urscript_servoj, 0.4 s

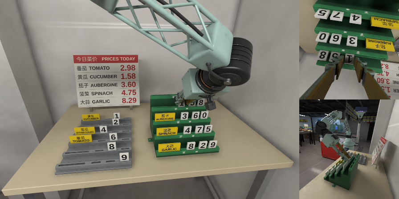R joints -6 55 64 56 68 70, 1012 367 177, 0 77 -64, -100 0 0, 39. Torso joints 24. Base. Camera 783 -219 456, 11 90 -41, 99 -12 1
servoj([-0.1076, 0.9542, 1.1245, 0.9753, 1.1818, 1.2248])
rq_move(199)
set_torso([0.024])
set_base([0.000, 0.000, 0.0000])

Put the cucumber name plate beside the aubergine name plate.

servoj([-0.1348, 0.8424, 1.1994, 0.8969, 1.1566, 1.1857])
rq_move(223)
